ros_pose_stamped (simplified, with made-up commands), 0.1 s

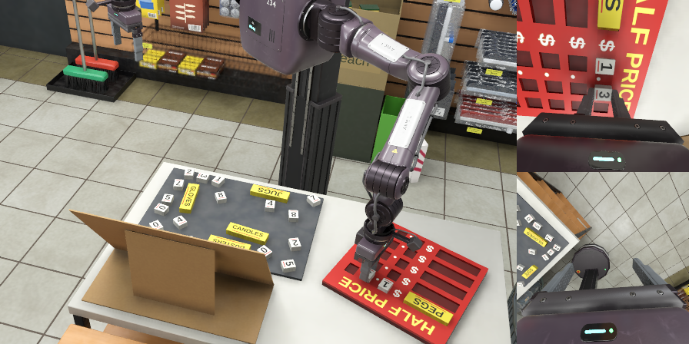R 463 -201 331, 0 0 -100, 0 -100 0, 110. L 308 639 41, 0 0 -100, 97 24 0, 31. Base. Camera 1156 1171 1084, -52 -59 -62, -77 63 5
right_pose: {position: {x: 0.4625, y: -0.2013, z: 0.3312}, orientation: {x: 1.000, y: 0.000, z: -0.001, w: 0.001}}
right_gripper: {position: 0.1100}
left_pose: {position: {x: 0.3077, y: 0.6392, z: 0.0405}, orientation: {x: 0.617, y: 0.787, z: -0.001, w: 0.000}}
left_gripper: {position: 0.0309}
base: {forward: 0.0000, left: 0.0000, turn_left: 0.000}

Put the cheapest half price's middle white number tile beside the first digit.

right_pose: {position: {x: 0.4625, y: -0.2015, z: 0.3312}, orientation: {x: 1.000, y: 0.000, z: 0.000, w: 0.000}}
left_pose: {position: {x: 0.3068, y: 0.6387, z: 0.0364}, orientation: {x: 0.617, y: 0.787, z: -0.001, w: 0.000}}
left_gripper: {position: 0.0211}
